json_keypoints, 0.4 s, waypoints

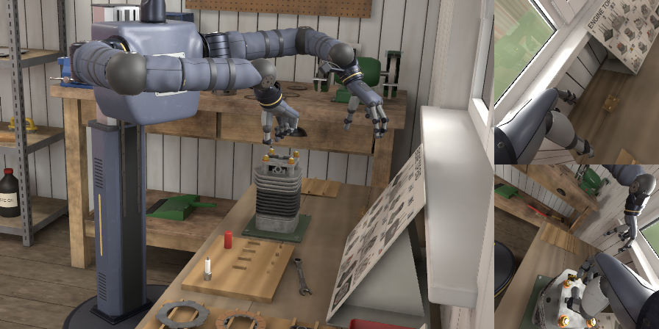R 473 32 201, 0 1 -100, -14 99 1, 9, tips 17 30 106, 18 64 107, 6 43 74, -10 40 66, -21 39 60. L 555 331 208, -1 0 -100, -100 4 1, 94, tips 15 8 124, 24 -101 125, 6 -101 125, -10 -41 66, -21 -39 60. Base. Camera 1395 -1182 608, -61 74 -29, 76 65 4
{"right": {"points": [473.3, 30.6, 320.6, 474.9, 17.7, 200.4, 470.7, 46.5, 200.8], "thumb": [17.5, 29.7, 106.2], "index": [17.6, 64.3, 107.4], "middle": [6.1, 43.4, 74.2], "ring": [-9.6, 40.1, 65.7], "little": [-21.4, 38.9, 59.7]}, "left": {"points": [555.9, 331.6, 327.6, 498.2, 333.5, 208.0, 612.0, 328.9, 207.2], "thumb": [15.2, 7.6, 124.4], "index": [24.2, -101.1, 125.2], "middle": [6.4, -101.5, 125.3], "ring": [-10.2, -40.6, 66.4], "little": [-21.3, -39.4, 59.6]}, "base": [0.0, 0.0, 0.000]}

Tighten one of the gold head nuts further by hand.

{"right": {"points": [467.3, 34.6, 314.8, 469.7, 20.6, 194.7, 463.2, 49.6, 194.9], "thumb": [17.4, 29.6, 106.2], "index": [17.5, 64.1, 107.3], "middle": [5.8, 43.6, 74.4], "ring": [-9.6, 40.4, 66.0], "little": [-21.1, 39.0, 59.7]}, "left": {"points": [555.6, 332.1, 327.6, 497.8, 333.8, 208.0, 611.6, 329.2, 207.2], "thumb": [15.3, 7.1, 124.4], "index": [24.1, -100.8, 125.2], "middle": [6.4, -100.8, 125.3], "little": [-20.8, -39.1, 59.3]}}
